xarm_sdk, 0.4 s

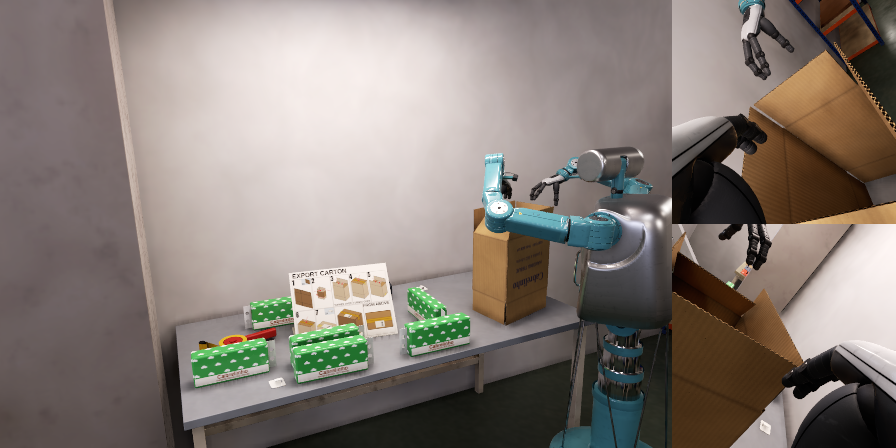R 431 -376 1221, 13 27 -95, 64 71 29, 96, tips 15 -12 123, 24 106 124, 6 106 125. L 472 9 1259, 10 -6 -99, -12 99 -8, 96, tips 15 36 107, 21 -129 107, 4 -130 108. Base. Camera -322 1837 1607, 68 -70 -21, -73 -69 -5
right.set_servo_cartesian([430.9, -375.8, 1221.1, 163.0, -4.8, 139.3])
right.set_gripper_position(850)
right.move_thumb(15.2, -12.3, 122.9)
right.move_index(23.6, 105.8, 124.3)
right.move_middle(6.4, 106.1, 125.5)
left.set_servo_cartesian([472.1, 8.9, 1258.7, -175.6, 5.5, -172.7])
left.set_gripper_position(850)
left.move_thumb(15.1, 36.4, 106.7)
left.move_index(20.9, -129.5, 106.9)
left.move_middle(4.0, -130.0, 108.4)
base.move(0.0, 0.0, 0.0)

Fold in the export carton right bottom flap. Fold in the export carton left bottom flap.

right.set_servo_cartesian([446.1, -361.0, 1202.7, 161.8, -0.7, 148.3])
right.set_gripper_position(847)
right.move_thumb(15.2, -12.6, 123.5)
right.move_index(23.7, 105.9, 124.4)
right.move_middle(6.4, 106.3, 125.5)
left.set_servo_cartesian([489.9, 10.1, 1247.8, -179.3, 9.3, -188.1])
left.move_thumb(15.1, 36.7, 106.5)
left.move_index(20.9, -129.2, 107.2)
left.move_middle(4.0, -130.2, 108.3)
